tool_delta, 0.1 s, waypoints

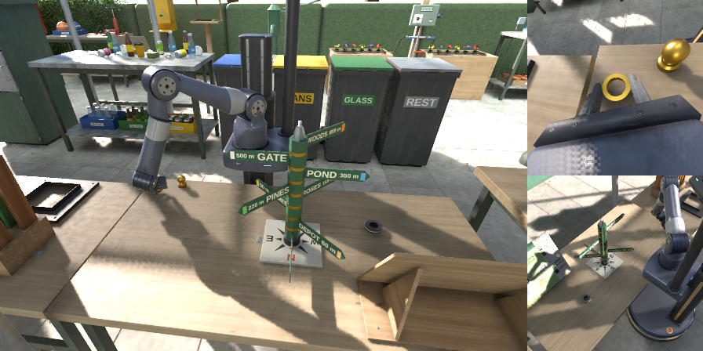R -462 694 1004, -19 65 74, 97 1 24, 49. Base. Camera 729, 0 54 84, 100 0 0

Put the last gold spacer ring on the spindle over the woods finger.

R516502482500501500488 B500501500
